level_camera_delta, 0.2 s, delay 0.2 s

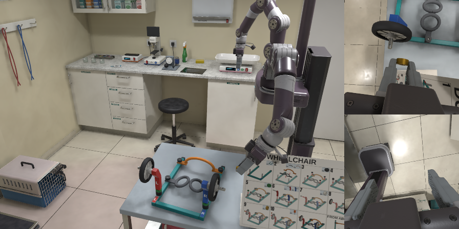R 462 563 1919, 0 100 0, 30 0 95, 94. L 247 653 847, -52 85 9, 40 15 90, 21. Base. Camera 898, -1 44 90, 100 2 0

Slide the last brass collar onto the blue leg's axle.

R500500500 L478537474494501515479 B500500500
